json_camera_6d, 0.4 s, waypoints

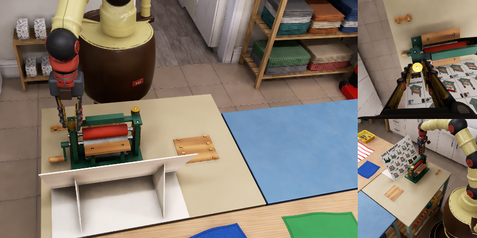R -336 8 1135, -11 73 67, 99 0 17, 28. Base. Camera 1017, 11 -73 -68
{"arm": {"position": [-0.336, 0.008, 1.135], "rotation": [-0.128, -0.683, 0.719, 0.985, -0.004, 0.171], "gripper": 0.028}, "base": [0.000, 0.000, 0.000]}

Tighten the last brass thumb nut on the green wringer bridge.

{"arm": {"position": [-0.335, 0.009, 1.135], "rotation": [0.759, -0.375, 0.532, 0.641, 0.569, -0.515], "gripper": 0.014}, "base": [0.000, 0.000, 0.000]}
